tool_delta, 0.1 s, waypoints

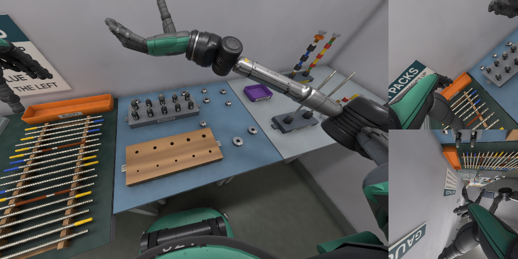R -122 77 376, -61 -66 44, -79 54 -27, 96, tips 15 -12 123, 21 106 124, 4 106 125, -13 107 122, -28 104 102. L -359 196 245, 0 100 0, 18 0 -98, 96, tips 15 12 123, 21 -106 124, 4 -106 125, -13 -107 122, -28 -104 102. Camera 420, 3 81 59, 100 -4 0

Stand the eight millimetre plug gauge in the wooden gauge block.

R516487506516527522500t500500500i500500500r500500500l500500500 L500500500
